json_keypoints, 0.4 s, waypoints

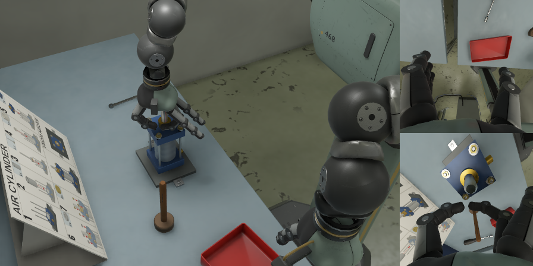R 549 -132 177, 0 1 -100, -85 53 1, 6, tips 0 -13 129, 23 103 129, 0 11 131, -23 102 130. L 536 402 340, 0 0 -100, 0 -100 0, 126, tips 0 76 145, 23 -74 147, 0 -74 147, -23 -74 147. Base. Camera 866 606 996, -35 -60 -72, -88 47 4
{"right": {"points": [548.9, -133.0, 297.5, 559.9, -139.1, 177.4, 537.6, -125.1, 177.5], "thumb": [0.0, -12.9, 129.2], "index": [23.0, 102.7, 129.0], "middle": [0.0, 11.2, 130.6], "ring": [-23.0, 102.3, 129.6]}, "left": {"points": [536.5, 401.8, 460.1, 536.3, 328.6, 340.2, 536.3, 474.7, 340.0], "thumb": [0.0, 75.7, 144.9], "index": [23.0, -74.1, 146.5], "middle": [0.0, -74.1, 146.5], "ring": [-23.0, -74.1, 146.5]}, "base": [0.0, 0.0, 0.000]}

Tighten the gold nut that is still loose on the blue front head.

{"right": {"points": [548.9, -133.8, 274.0, 560.8, -140.2, 154.0, 537.7, -126.9, 154.0], "thumb": [0.0, -12.6, 129.2], "index": [23.0, 103.6, 128.9], "middle": [0.0, 11.3, 130.6], "ring": [-23.0, 101.8, 129.3]}, "left": {"points": [536.6, 401.6, 460.0, 536.3, 328.5, 340.0, 536.4, 474.6, 340.0]}, "base": [0.0, 0.1, 0.000]}
